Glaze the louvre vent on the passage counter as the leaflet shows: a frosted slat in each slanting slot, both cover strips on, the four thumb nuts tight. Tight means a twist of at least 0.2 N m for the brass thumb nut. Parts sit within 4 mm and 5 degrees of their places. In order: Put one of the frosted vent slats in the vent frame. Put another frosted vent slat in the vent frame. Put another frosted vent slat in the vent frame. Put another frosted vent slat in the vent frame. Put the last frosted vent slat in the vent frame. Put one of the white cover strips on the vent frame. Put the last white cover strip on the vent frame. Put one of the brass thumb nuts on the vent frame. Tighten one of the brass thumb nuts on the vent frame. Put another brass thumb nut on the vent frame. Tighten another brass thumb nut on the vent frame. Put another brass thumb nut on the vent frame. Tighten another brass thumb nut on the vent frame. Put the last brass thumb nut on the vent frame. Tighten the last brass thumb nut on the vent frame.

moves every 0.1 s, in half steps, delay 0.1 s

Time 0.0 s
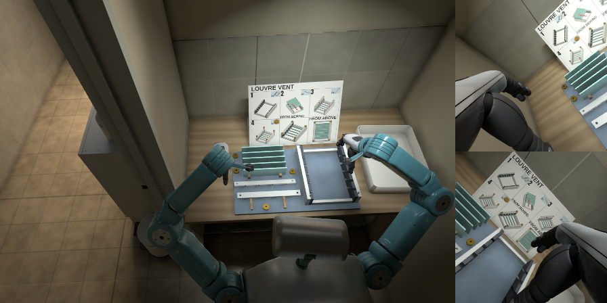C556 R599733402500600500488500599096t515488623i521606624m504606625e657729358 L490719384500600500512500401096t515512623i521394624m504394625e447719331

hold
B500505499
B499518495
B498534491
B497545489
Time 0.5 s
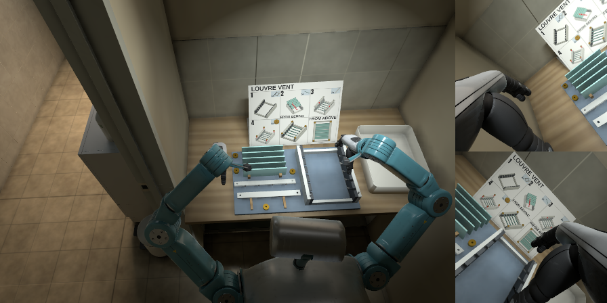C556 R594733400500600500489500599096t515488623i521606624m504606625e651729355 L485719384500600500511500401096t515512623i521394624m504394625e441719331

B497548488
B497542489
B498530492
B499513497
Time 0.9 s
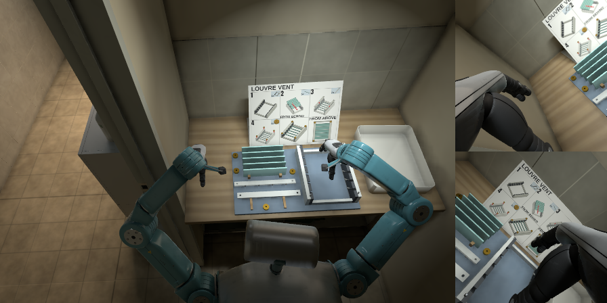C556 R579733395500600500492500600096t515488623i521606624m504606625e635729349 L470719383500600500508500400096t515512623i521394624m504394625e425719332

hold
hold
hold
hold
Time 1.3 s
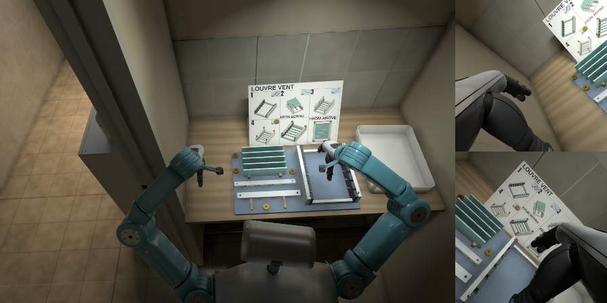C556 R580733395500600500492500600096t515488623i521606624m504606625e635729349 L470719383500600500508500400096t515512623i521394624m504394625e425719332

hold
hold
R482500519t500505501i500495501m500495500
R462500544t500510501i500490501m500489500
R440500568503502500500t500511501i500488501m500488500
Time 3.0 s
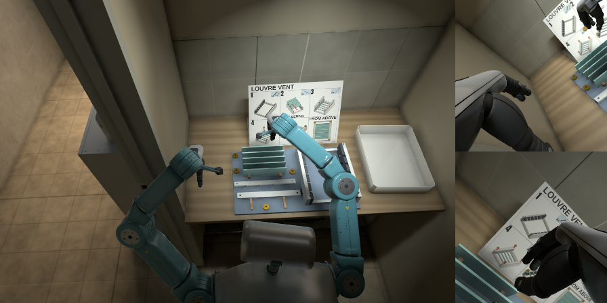C556 R537755445500600506496494600021t515529625i521564626m504564626e589735372 L470719383500600500508500400096t515512623i521394624m504394625e425719332

R476586527502500501500t500502500i500499500m500499500
R483566520t501508498i500495498m500497499
R488548514502500501500t499495502i500505501m500501501
R494538508t500497501
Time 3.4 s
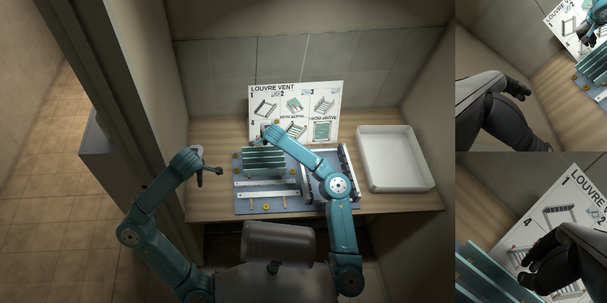C556 R531775451500600506496494600008t516536623i521557624m504560624e586745377 L470719383500600500508500400096t515512623i521394624m504394625e425719332

R497534505
R500522503
hold
hold
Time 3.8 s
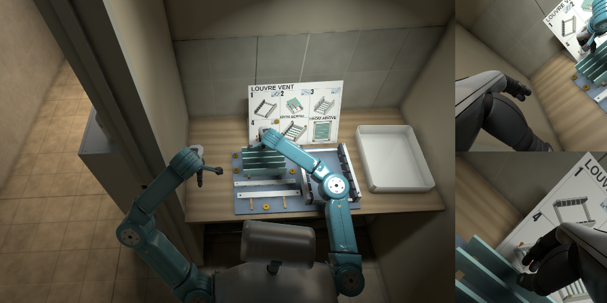C556 R531781452500600507496493600014t515532624i521561625m504561625e587747378 L470719383500600500508500400096t515512623i521394624m504394625e425719332

hold
R500506500
R501514498
R501522498
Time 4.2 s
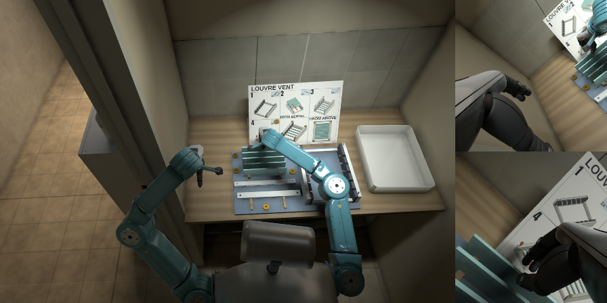C556 R531782452499600507496493600014t515532624i521561625m504561625e587748378 L470719383500600500508500400096t515512623i521394624m504394625e425719332

R500528500
R500524500
R500516500
hold
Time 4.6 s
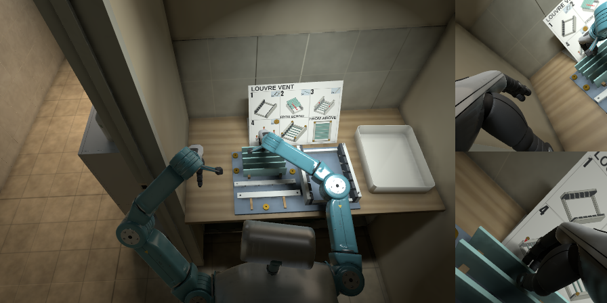C556 R531787452500600507496493600014t515532624i521561625m504561625e589750378 L470719383500600500508500400096t515512623i521394624m504394625e425719332

hold
Rt500502500i500499500m500497500
Rt500504500i500496500m500495500
hold
Rt500504500i500496500m500495500
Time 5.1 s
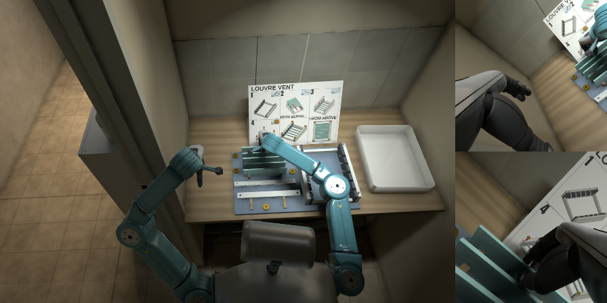C556 R531787452500600507496493600007t516536624i521558625m504557625e589750378 L470719383500600500508500400096t515512623i521394624m504394625e425719332

Rt499504500i500496500m500495500
Ri500496500m500495500
Rt500499500i500496500m500500499
Rt500501500i500498500m500498499
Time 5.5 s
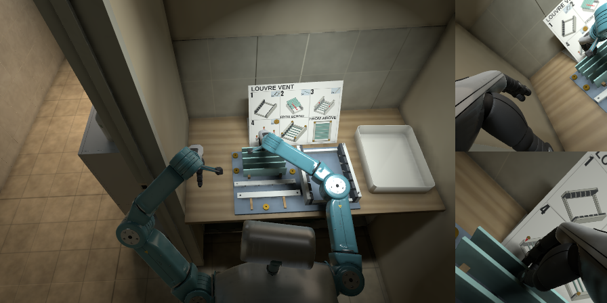C556 R531787452499600507496493600003t515537625i521555625m504554626e589750378 L470719383500600500508500400096t515512623i521394624m504394625e425719332

Rt501514495i499492497m500494497
Rt503528488i499484492m501489495
Rt505536481i498478488m501486493
hold
R498500499
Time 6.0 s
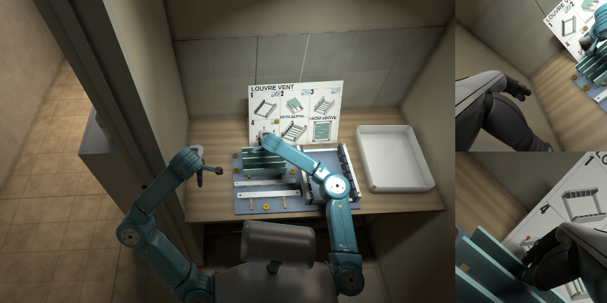C556 R531787452500600507496493600000t516540624i522553625m504554625e589750378 L470719383500600500508500400096t515512623i521394624m504394625e425719332

hold
hold
R500476500
R500450500e490472490
R502426497501500498500
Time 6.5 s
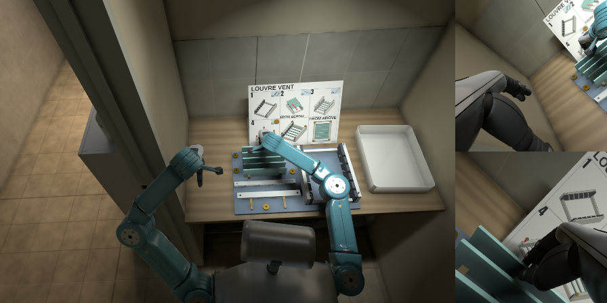C556 R531782452499600507496493600000t515540624i521553625m504554626e587748378 L470719383500600500508500400096t515512623i521394624m504394625e425719332

R509416494504500498500
R529420486508500499500
R552436478513500499500
R577460466521502498500e609476481
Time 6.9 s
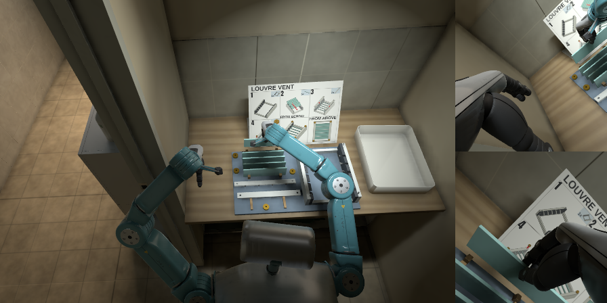C556 R537766450501599513496487599000t515540624i521553625m504553625e593741375 L470719383500600500508500400096t515512623i521394624m504394625e425719332

R594484456527502497500e633488471
R603498450527502497500e638500460
R606502450527502497500
R606502450528502495500
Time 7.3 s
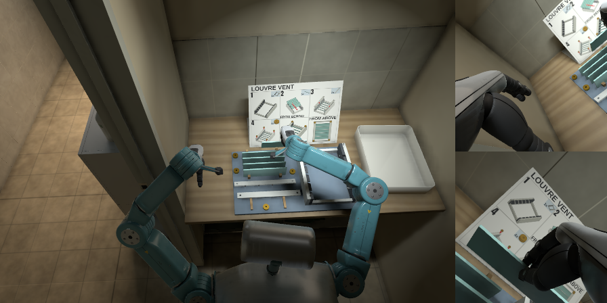C556 R558764440503594533497467594000t515540624i521553625m504553625e621740367 L470719383500600500508500400096t515512623i521394624m504394625e425719332

R606502450528502495500
R606504450527502497500e608534429
R606504452527502497500e602540420
R605502451528502495500e592546413
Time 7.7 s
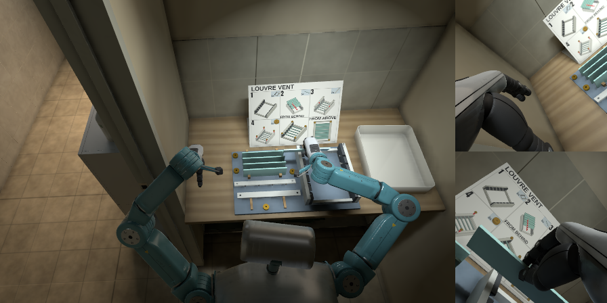C556 R577764431506586550497450587000t515540624i521553625m504553625e638745356 L470719383500600500508500400096t515512623i521394624m504394625e425719332

R597506456525502496500
R573514468518502498500
R545524485511502498500
R520526502
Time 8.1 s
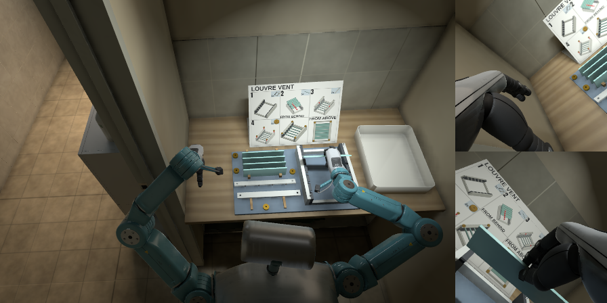C556 R595766423509577564497436577000t515540624i521553625m504553625e655756339 L470719383500600500508500400096t515512623i521394624m504394625e425719332

R508526513
R504514512500500500500
hold
R500500500
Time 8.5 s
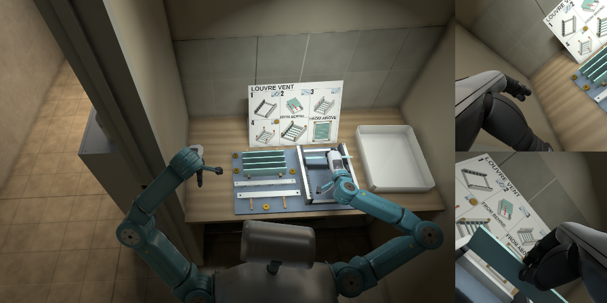C556 R597770425509576564496436576000t515540624i521553625m504553625e656759337 L470719383500600500508500400096t515512623i521394624m504394625e425719332

hold
hold
R500500503496498499500
R501502508492498497500
R500506510
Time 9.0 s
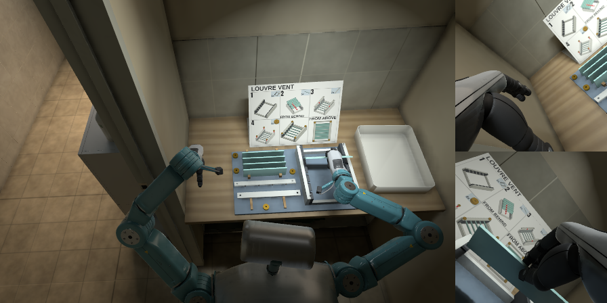C556 R597770426509578562495438578000t515540624i521553625m504553625e656758338 L470719383500600500508500400096t515512623i521394624m504394625e425719332

R499510509
R499514509
R498516510500498500500
R496516509499496502500
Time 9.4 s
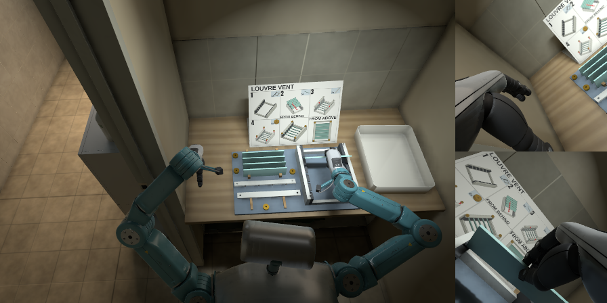C556 R597773428509578562494438579000t515540624i521553625m504553625e655759339 L470719383500600500508500400096t515512623i521394624m504394625e425719332

R494514508
R500512507500496507500
R504512508500494510500
R506514509500494510500
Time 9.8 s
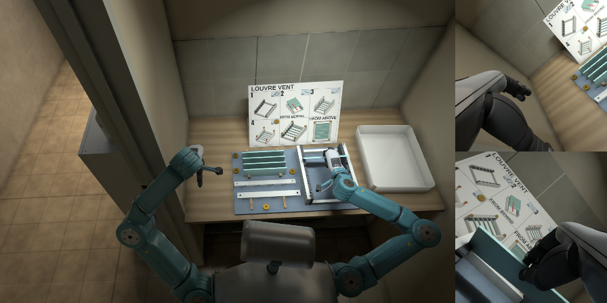C556 R597776430504579562495439579000t515540624i521553625m504553625e656761338 L470719383500600500508500400096t515512623i521394624m504394625e425719332

R506516512499494509500
R504512508
hold
R500500500
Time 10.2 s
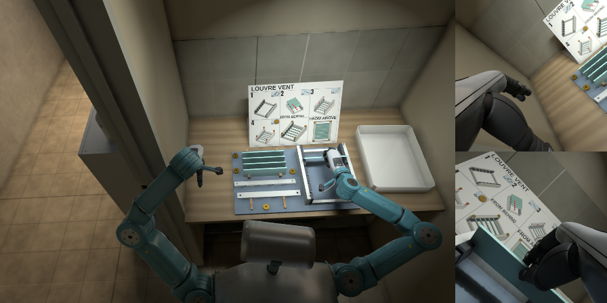C556 R597778431499579561495439579000t515540624i521553625m504553625e657762337 L470719383500600500508500400096t515512623i521394624m504394625e425719332

hold
R500504503
R501520513502498501500
R502536526500498503500
R501542530
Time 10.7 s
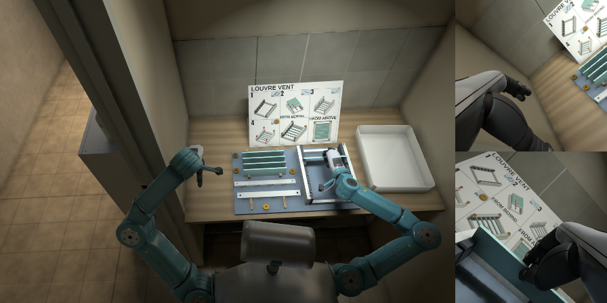C556 R598782434498579562495438579000t515540624i521553625m504553625e656763338 L470719383500600500508500400096t515512623i521394624m504394625e425719332

R499538526t503526488i498483492m501490495e490500518
R500522514t501509497i499494498m500496499e497500508
R499508504t500499500i499501500m500501500e497500505
Rt499499500i497502500
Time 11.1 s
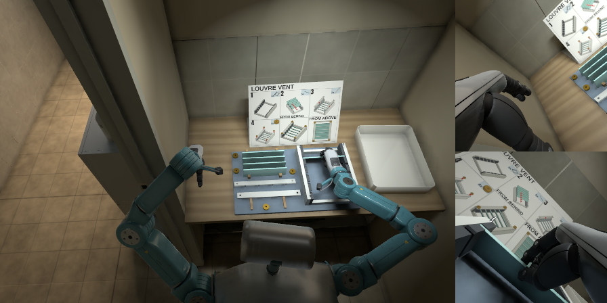C556 R598788438498579561495438579001t516539624i522554625m504554626e655764340 L470719383500600500508500400096t515512623i521394624m504394625e425719332

R500500500t499498499i499502499m500502499
Rt500498499i500502499m500502499
Rt500495500i500505500m500507500
Ri500505501m500506500
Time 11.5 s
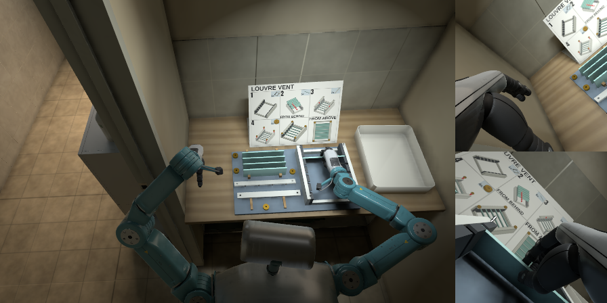C556 R598788438498579561495439579007t515536623i521557624m504557625e655764340 L470719383500600500508500400096t515512623i521394624m504394625e425719332

Rm500504500
hold
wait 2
R498482489
R494462481498500499500
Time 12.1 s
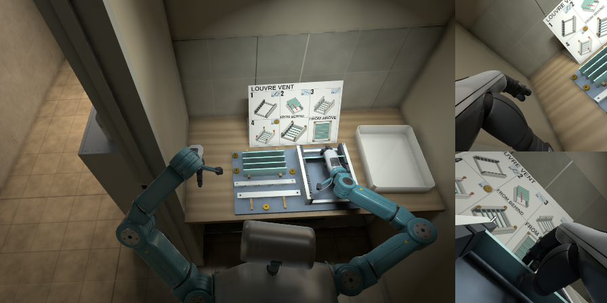C556 R598788438498579562495438579014t516532624i521561626m504561625e655764340 L470719383500600500508500400096t515512623i521394624m504394625e425719332

R476450488493500500500
R453450501487500501500
R422466511481500499500
R401486516475502497500e427448583
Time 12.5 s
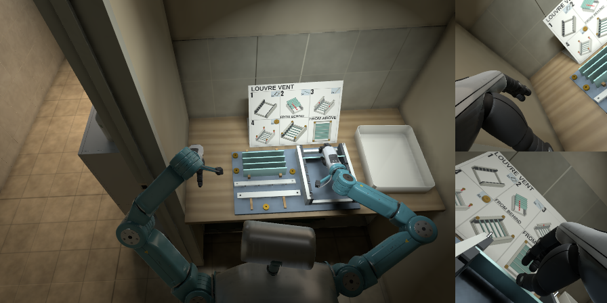C556 R591778436498583556495444582014t516532624i521561626m504561625e650757347 L470719383500600500508500400096t515512623i521394624m504394625e425719332

R388498517472502498500e412444585
R384496519471502499500e402448578
R384496519471500499500e392456571
R386498520471500499500e386464562
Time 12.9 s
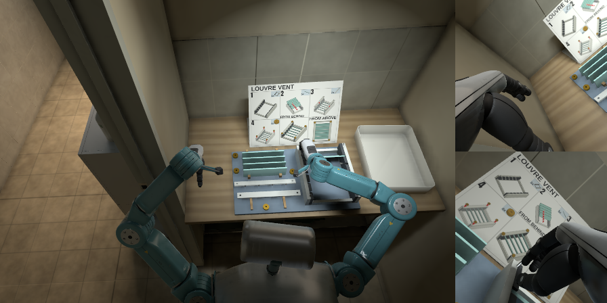C556 R567777439499593538496462592014t516532624i521561626m504561625e630746364 L470719383500600500508500400096t515512623i521394624m504394625e425719332

R387498519471500499500
R390498518473502501500
R404500516477502498500
R423500512481500499500
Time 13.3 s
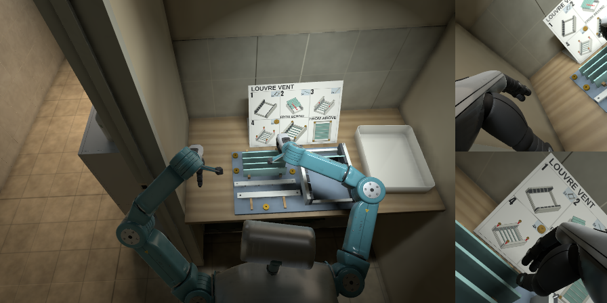C556 R543777443499599517496483598014t516532624i521561626m504561625e605742374 L470719383500600500508500400096t515512623i521394624m504394625e425719332

R444502510487500501500
R458508507492500501500
R474516506496500499500e468504504
R489522505498500499500e486502502
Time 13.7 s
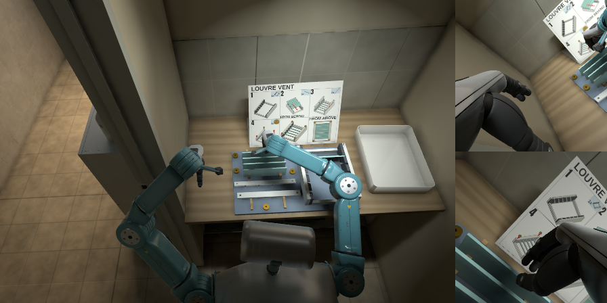C556 R532778444500600507496493600014t516532624i521561626m504561625e593743376 L470719383500600500508500400096t515512623i521394624m504394625e425719332

R498516503
hold
hold
hold
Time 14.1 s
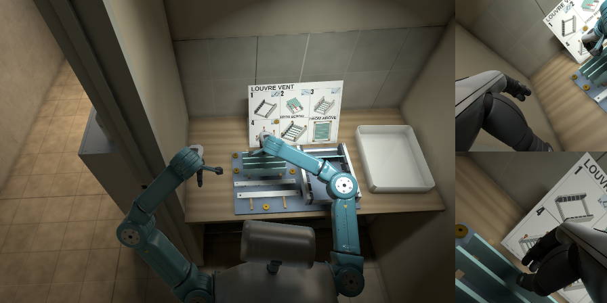C556 R531781445500600507496493600014t516532624i521561626m504561625e593744376 L470719383500600500508500400096t515512623i521394624m504394625e425719332

R500506500
R500514500
R500522500
R500528500
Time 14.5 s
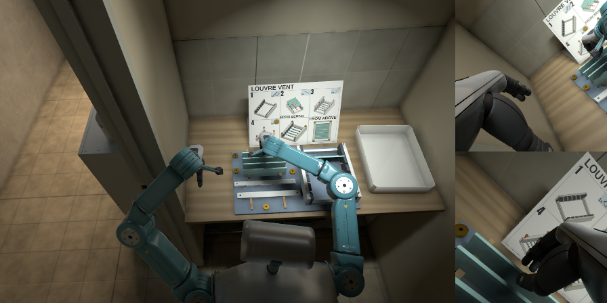C556 R531783445500600507496493600014t516532624i521561626m504561625e593745377 L470719383500600500508500400096t515512623i521394624m504394625e425719332

R500526500
R502516501
R500506500
hold
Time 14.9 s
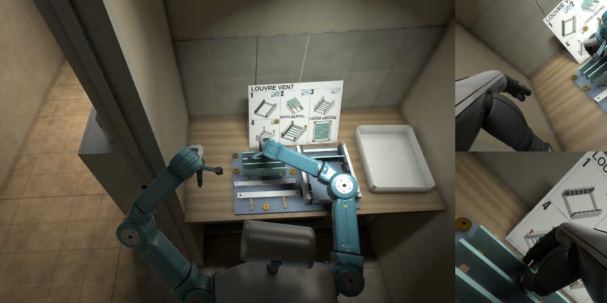C556 R531787445500600507496493600014t516532624i521561626m504561625e594747377 L470719383500600500508500400096t515512623i521394624m504394625e425719332

Rt500502500i500497500m500497500
Rt500504500i500495500m500495500
Ri500494500m500495500
Rt499504500i500494500m500495500
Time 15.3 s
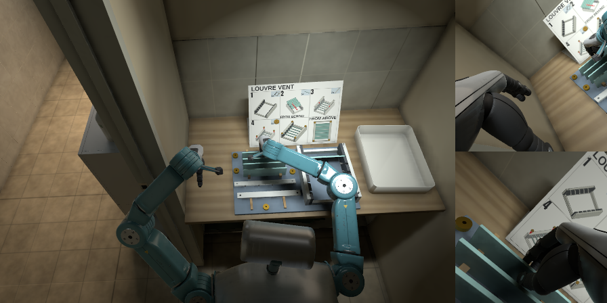C556 R531787445500600507496493600007t516535624i521557626m504557625e594747377 L470719383500600500508500400096t515512623i521394624m504394625e425719332

Rt499503500i500494500m500495500
Rt500503501i500495500m500495500
Rt501505499i499494498m500498499
Rt502519492i498486493m500494496
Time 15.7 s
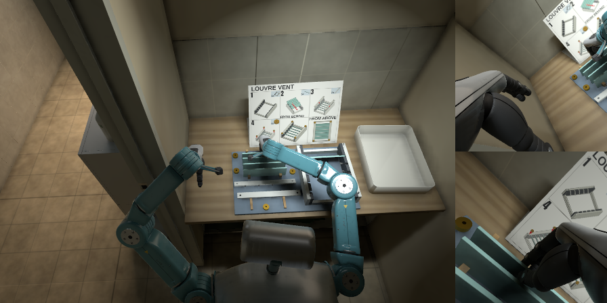C556 R531787445500600507496493600002t515537625i522554627m504554626e594747377 L470719383500600500508500400096t515512623i521394624m504394625e425719332

Rt504532483i498479488m501490493
Rt505534481i498477487m501489493
Rt505534482i498475487m501488494
hold
